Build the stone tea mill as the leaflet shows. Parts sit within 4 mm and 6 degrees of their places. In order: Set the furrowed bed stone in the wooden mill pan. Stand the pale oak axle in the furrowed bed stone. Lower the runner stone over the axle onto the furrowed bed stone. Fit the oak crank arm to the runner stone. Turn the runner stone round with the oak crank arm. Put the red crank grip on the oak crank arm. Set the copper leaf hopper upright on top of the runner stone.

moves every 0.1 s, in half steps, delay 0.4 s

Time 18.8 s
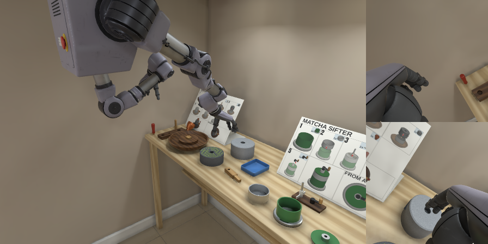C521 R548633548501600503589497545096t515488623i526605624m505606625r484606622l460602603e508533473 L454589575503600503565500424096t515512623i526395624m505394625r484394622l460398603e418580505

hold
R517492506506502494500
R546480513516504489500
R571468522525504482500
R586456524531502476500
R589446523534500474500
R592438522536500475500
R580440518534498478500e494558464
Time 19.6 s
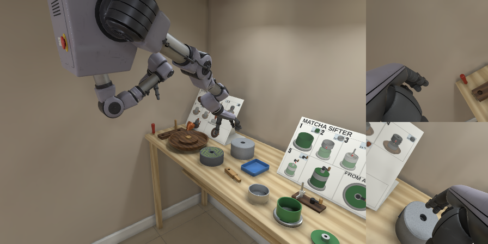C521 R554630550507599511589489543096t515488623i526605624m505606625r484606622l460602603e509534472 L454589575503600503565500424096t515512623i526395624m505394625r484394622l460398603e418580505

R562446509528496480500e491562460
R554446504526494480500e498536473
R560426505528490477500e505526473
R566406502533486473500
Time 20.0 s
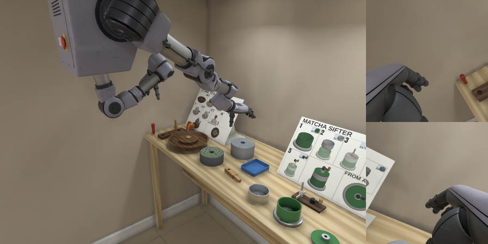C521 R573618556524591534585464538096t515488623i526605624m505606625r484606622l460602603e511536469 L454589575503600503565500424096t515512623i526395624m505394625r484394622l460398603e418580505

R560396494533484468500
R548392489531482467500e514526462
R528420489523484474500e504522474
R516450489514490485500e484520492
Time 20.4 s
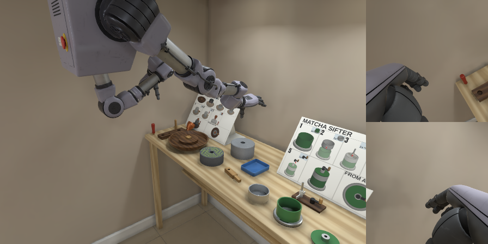C521 R587604558534578552576444533096t515488623i526605624m505606625r484606622l460602603e511545462 L454589575503600503565500424096t515512623i526395624m505394625r484394622l460398603e418580505

R503468490508494491500e478520498
R503470490507496492500e485516493
R506474490505496491500
R505472491505496491500
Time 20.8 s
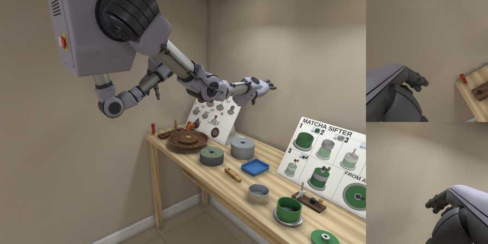C521 R596584557541559570559425530096t515488623i526605624m505606625r484606622l460602603e513549456 L454589575503600502565500424096t515512623i526395624m505394625r484394622l460398603e418580505

R505472491506496490500
R504474493508494491500
R505474491507494492500
R503456479507488485500
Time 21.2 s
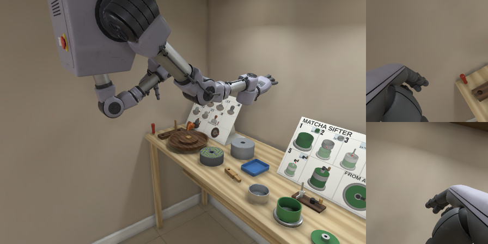C521 R597578555541554574553420528096t515488623i526605624m505606625r484606622l460602603e511552455 L454589575503600502565500424096t515512623i526395624m505394625r484394622l460398603e418580505

R498428457508476472500
R491414434504466465500
R480426420493462468500
R471450413479462476500
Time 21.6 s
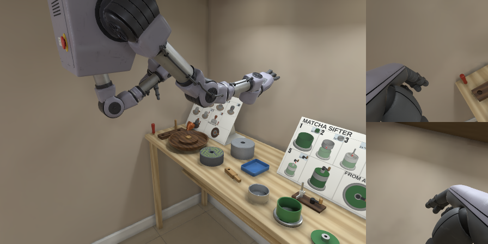C521 R598572554542547578546415527096t515488623i526605624m505606625r484606622l460602603e512553452 L454589575503600503565500424096t515512623i526395624m505394625r484394622l460398603e418580505

R471470401465468484500
R473486390455478489500
R474494380448490497500
R479498375448502501500
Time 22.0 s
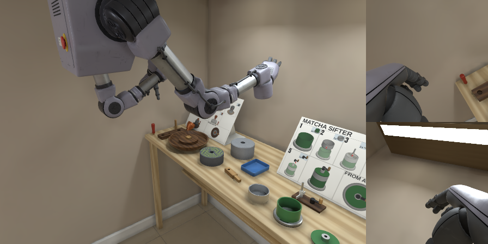C521 R594556540532540586519409536096t515488623i526605624m505606625r484606622l460602603e511560443 L454589575503600502565500424096t515512623i526395624m505394625r484394622l460398603e418580505

R485498374450514505500
R487494373453524509500
R489488379459530510500
R486482380466536510500
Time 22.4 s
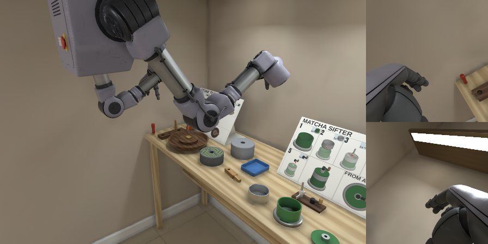C521 R588554516524565572508425566096t515488623i526605624m505606625r484606622l460602603e511567430 L454589575503600502565500424096t515512623i526395624m505394625r484394622l460398603e418580505

R483478380472542509500
R481476388475544506500
R484478411483538506500
R487484441491526504500
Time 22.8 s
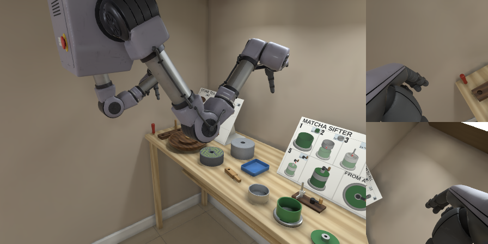C521 R585553489530585543525449583096t515488623i526605624m505606625r484606622l460602603e509570418 L454589575503600502565500424096t515512623i526395624m505394625r484394622l460398603e418580505

R494492471
hold
hold
hold
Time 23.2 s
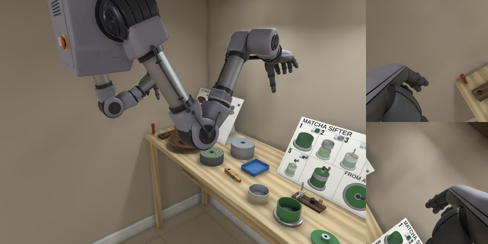C521 R582548467535591521550463578096t515488623i526605624m505606625r484606622l460602603e507572410 L454589575503600502565500424096t515512623i526395624m505394625r484394622l460398603e418580505

R500502500 L500502500
R500508500e501508505 L500508500e500508500
R500518500e501520505 L500520500e500520500
R500530500e501530505 L500530500e500532500
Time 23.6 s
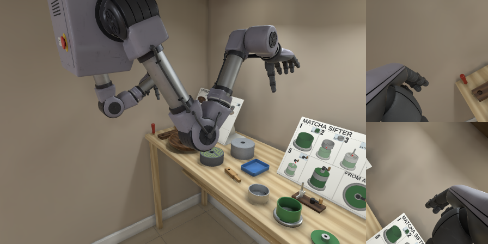C521 R581548464535592519552464577096t515488623i526605624m505606625r484606622l460602603e507572408 L454589575503600503565500424096t515512623i526395624m505394625r484394622l460398603e418580505

R500538500500500500500e501538503 L500538500e500538500
R500548500e497544501 L500546500e498542499
R500556500e492546498 L500554500e495544497
R500550500e496546500 L500550500e497544498
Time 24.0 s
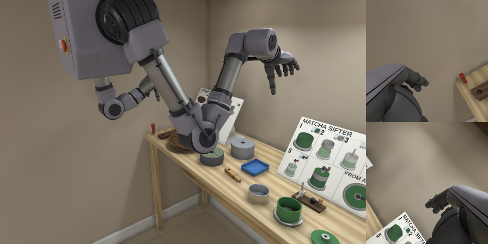C521 R581551464535592519553464577096t515488623i526605624m505606625r484606622l460602603e507574408 L454592575503600503565500424096t515512623i526395624m505394625r484394622l460398603e418582505

R500542500e501542503 L500544500e500544500
R500540500e501542503 L500540500e500542500
R500544500e499542502 L500542500e500542500
R500546500e499542502 L500544500e498542499
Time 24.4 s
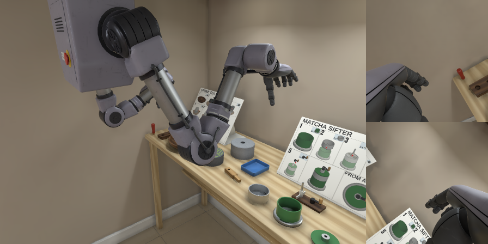C521 R581561464535592519553464577096t515488623i526605624m505606625r484606622l460602603e506583408 L454602575503600502565500424096t515512623i526395624m505394625r484394622l460398603e418591505

R500540500e502540501 L500542500e500542500
R500542500e502544501 L500544500e500544500
R500544500e502544501 L500544500e500544500
R500540500e502542501 L500540500e502542501
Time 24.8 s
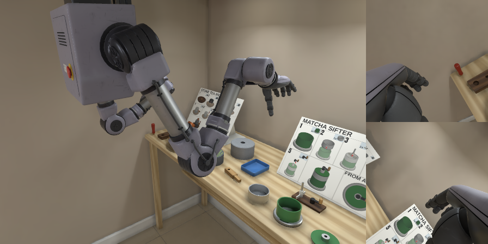C521 R581570464535592519553464577096t515488623i526605624m505606625r484606622l460602603e506592408 L454611575503600502565500424096t515512623i526395624m505394625r484394622l460398603e417600504

R500540500e502542501 L500540500e500542500
R500542500e502542501 L500542500e500544500
R500544500e499544502 L500544500e500542500
R500542500e499542502 L500542500e500542500
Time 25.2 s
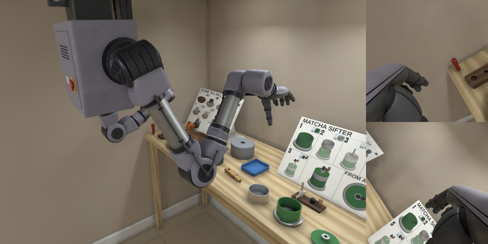C521 R581579465535592519553464577096t515488623i526605624m505606625r484606622l460602603e506602408 L454621575503600503565500424096t515512623i526395624m505394625r484394622l460398603e417609504

R500542500e500542500 L500542500e500542500
R500542500e500542500 L500540500e500542500
R500544500e500544500 L500544500e500544500
R500542500e502544501 L500542500e502544501
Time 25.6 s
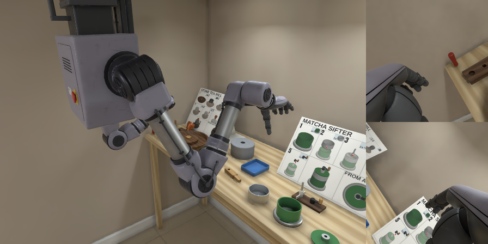C521 R581588465535592519553464577096t515488623i526605624m505606625r484606622l460602603e506610408 L454630575503600503565500424096t515512623i526395624m505394625r484394622l460398603e418618504

R500534500e507540504 L500534500e503542502
R500526500e509532505 L500524500e504536505
R500514500e505518503 L500514500e502520504
hold
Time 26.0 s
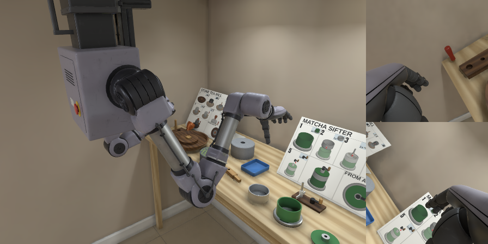C521 R581598465535592519553464577096t515488623i526605624m505606625r484606622l460602603e506620408 L454639575503600502565500424096t515512623i526395624m505394625r484394622l460398603e417627504

hold
hold
hold
hold
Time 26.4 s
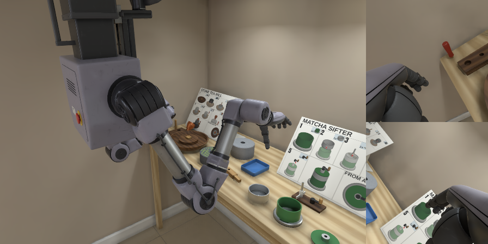C521 R581602465535592519553464577096t515488623i526605624m505606625r484606622l460602603e507626409 L454643575503600503565500424096t515512623i526395624m505394625r484394622l460398603e418634505

hold
Lm500512501r501507501l500501500
Lm500543488r503533498l504518506
Lm500558464r505561474l510548499
Li500501500m500544455r504554453l512561474
Lm500520465r502530450l508542454
Lm500505485r500508473l503516459
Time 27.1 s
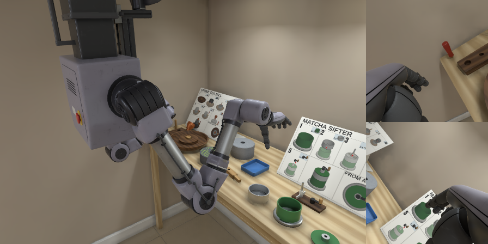C521 R581602465535592519553464577096t515488623i526605624m505606625r484606622l460602603e507626409 L454643575503600502565500424096t515512623i526395624m505396626r484395622l460398603e418634505

Li500499500m500502493
Lm500500495r500500495l500500493
L504500500497504501500t500497501i499508501l500500498
L512498500493514500500t500494501i499512501
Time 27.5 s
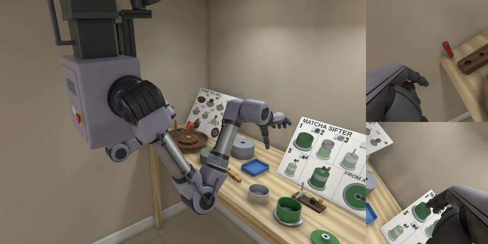C521 R581602465535592519553464577096t515488623i526605624m505606625r484606622l460602603e507626409 L454643575503600503565500424072t515512623i526396625m505455582r489459579l473462581e418634505

L522496499488526500500t500491501i499511500
L530498497486536501500t500490501i499509500
L535502496483542501500t500489500
L541504494481548500500t500496501i500504501
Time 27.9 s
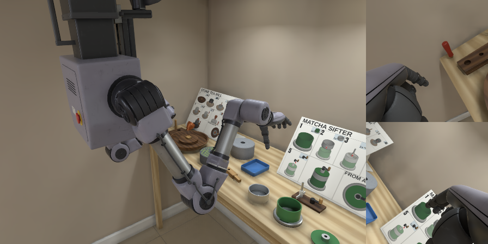C521 R581602465535592519553464577096t515488623i526605624m505606625r484606622l460602603e507626409 L454643575503600502564499423070t515512623i526397625m505456574r489460567l473462560e418634505

L542506492482550499500t501484500i499518499m500500498r500500498l500500498
L542506492483552497500t500499500i500502500m500501500r500499500l500500499
L541508490483552497500t499500499r500500501l500500501
L541508490486552496500t499501499i500494500m500500501r500500501l500500501
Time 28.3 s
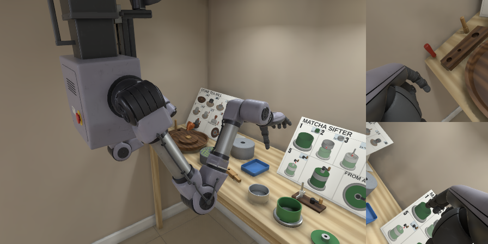C521 R581602464535592519553464577096t515488623i526605624m505606625r484606622l460602603e507626409 L460643574501600491544491411051t515500625i524411626m505456574r489460566l473462560e421634507

L542510488489552496500t499500500i500497500
L541510485490552494500
L541508485491550492500t500501500
L544508485492552490500
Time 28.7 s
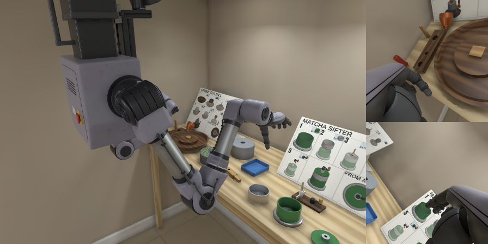C521 R581602465535592519553464577096t515488623i526605624m505606625r484606622l460602603e507626409 L469644572496598478507479403042t515494625i524417626m505457574r489460566l473462559e423633509

L544508485495552490500
L544508482496554488500
L544508482497554486500
L544508482499552486500
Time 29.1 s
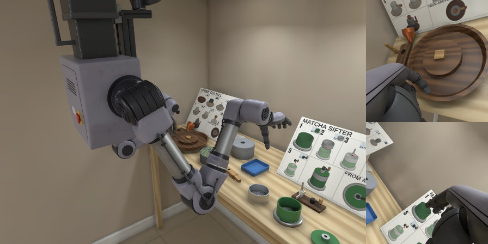C521 R581602465535592519553464577096t515488623i526605624m505606625r484606622l460602603e507626409 L478646569490596473470472409044t514494625i524414626m505456574r489460566l473462560e425633510

L544506482500552484500
L545506480501550482500
L545504480503550479500
L545504480506548478500
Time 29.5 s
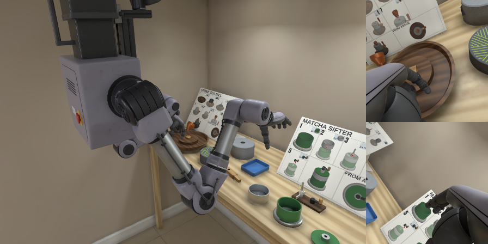C521 R581602465535592519553464577096t515488623i526605624m505606625r484606622l460602603e507626409 L487648565487596475435473429044t515494624i524414626m505456574r489460566l473462560e426632511

L545504480507548476500
L546502478508548475500
L546500478509546473500
L548500478510544471500
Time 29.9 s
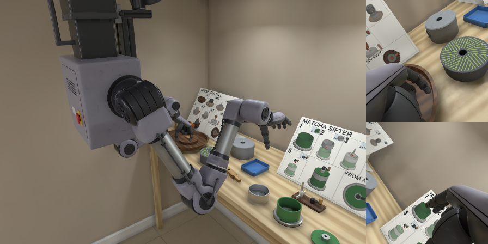C521 R581602465535592519553464577096t515488623i526605624m505606625r484606622l460602603e507626409 L497649561491598481411483458044t515494624i524414626m505456574r489460566l473462560e427632511

L548502478511542469500
L546502478513540466500
L545504480515538467500
L542508481515534467500
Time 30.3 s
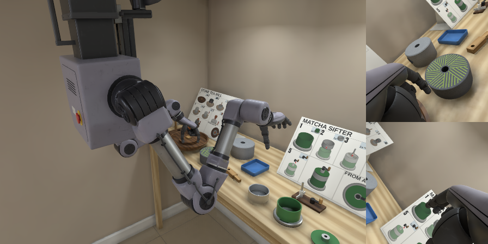C521 R581602465535592519553464577096t515488623i526605624m505606625r484606622l460602603e507626409 L507649557503599489400502491044t515494624i524414626m505456574r489460566l473462560e427632512

L538508483513526470500
L526510488510518476500
L517510491506512483500
L508506495502506492500
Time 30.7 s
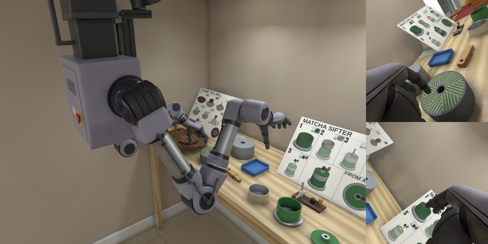C521 R581602465535592519553464577096t515488623i526605624m505606625r484606622l460602603e507626409 L517650552523597495405523523044t515494624i524414626m505456574r489460566l473462560e427632512

hold
hold
hold
L500522500
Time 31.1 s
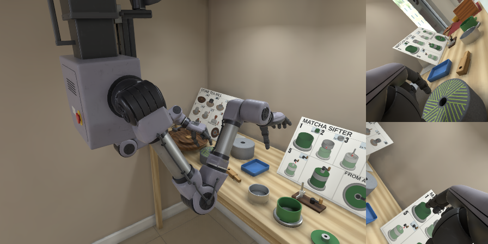C521 R581602465535592519553464577096t515488623i526605624m505606625r484606622l460602603e507626409 L524651550539592498415537539044t515494624i524414626m505456574r489460566l473462560e426632512

L503542499
L501546498
L501534498
L500528500
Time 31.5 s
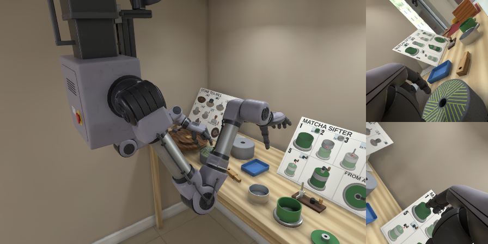C521 R581602465535592519553464577096t515488623i526605624m505606625r484606622l460602603e507626409 L525652549540592498416537539044t515494624i524414626m505456574r489460566l473462560e426632512

L500526500
L500526500
L500526500
L500516500
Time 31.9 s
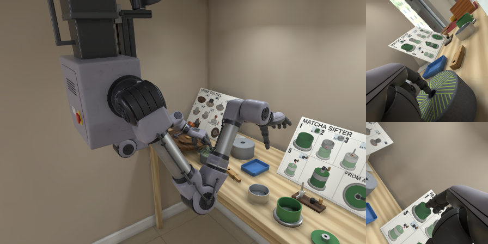C521 R581602465535592519553464577096t515488623i526605624m505606625r484606622l460602603e507626409 L525660549539592497416537539044t515494624i524414626m505456574r489460566l473462560e425632511

hold
hold
hold
Lt501496500i500504500
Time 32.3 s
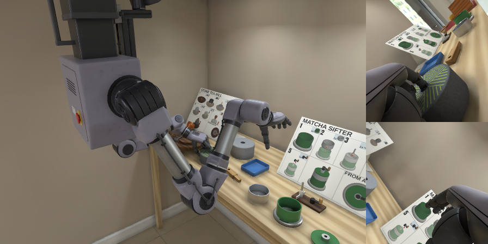C521 R581602465535592519553464577096t515488623i526605624m505606625r484606622l460602603e507626409 L525666549540592497416537539044t515494624i524414626m505456574r489460566l473462560e425632511

hold
Lt500497500
Lt500497500i500498500
hold
Lt500497500
Lt500497500
hold
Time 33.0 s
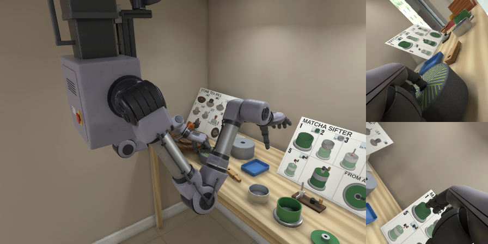C521 R581602465535592519553464577096t515488623i526605624m505606625r484606622l460602603e507626409 L525666549540592498416537539039t515490624i524415626m505456574r489460566l473462560e425632511

Lt500501500
L500500500t501484498i499517498m500500499r500500498l500500499
Lt502467493i497534493m500500497r500500497l500500497
Lt504455485i496543486r500500497
Lm500500497r500500497
L500496500t505453483i496544484m500500497r500500497l500500498
L500476500t506454483m500500497r500500497l500500498
L498452503m500500497r500500497l500500498
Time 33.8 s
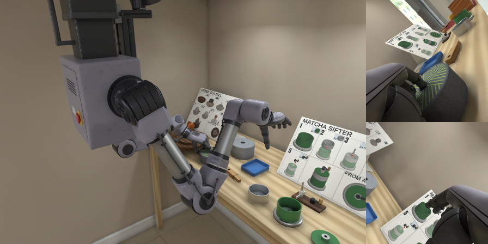C521 R581602465535592519553464577096t515488623i526605624m505606625r484606622l460602603e507626409 L525666549539592498416537539032t514485624i524420625m505456572r489460564l473462558e425632511

L492426516500498496500m500500497r500499497l500500498
R502498501 L486410536499492495500
L473406554497488493500t510455483i496543483m500500497r500499498l500499498
L460422562496484495500
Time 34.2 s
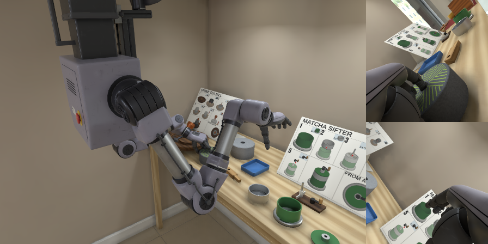C521 R581602464535592519553464577096t515488623i526605624m505606625r484606622l460602603e507626409 L524665549538593498415535539031t511484624i523421625m505456568r489460560l473462555e425633511

L453444570498482496500
L451460573498482496500m500499498r500499499l500499499
L452464576496482495500
L451468578496480495500
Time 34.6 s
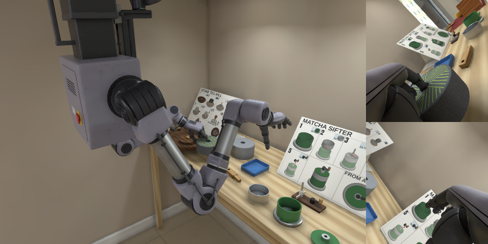C521 R581602464535592519552464577096t515488623i526605624m505606625r484606622l460602603e507626408 L519649557538592501413536534030t507483624i523421626m505456565r488459557l473462553e422632516

L452476576498480496500t514454483r500499499l500499499
L450484575498480496500
L451490573498480496500
L453494574498480496500
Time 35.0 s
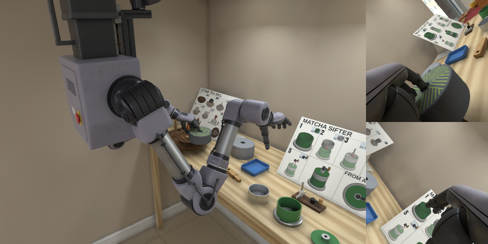C521 R581602464535592519553464577096t515488623i526605624m505606625r484606622l460602603e507626408 L509643572537593504409536521030t506484623i523421626m505455563r488458556l472461552e410630530

L462498559499486495500
L474502543499490495500t511454483
L487500522
hold
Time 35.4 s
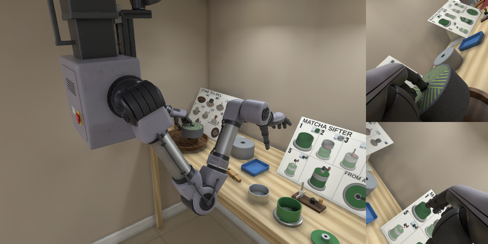C521 R581602464535592519553464577096t515488623i526605624m505606625r484606622l460602603e507626408 L498642588535593509407535507031t507484624i523421626m505455563r488457555l472460551e396623541

hold
hold
L502488501500498493500
hold
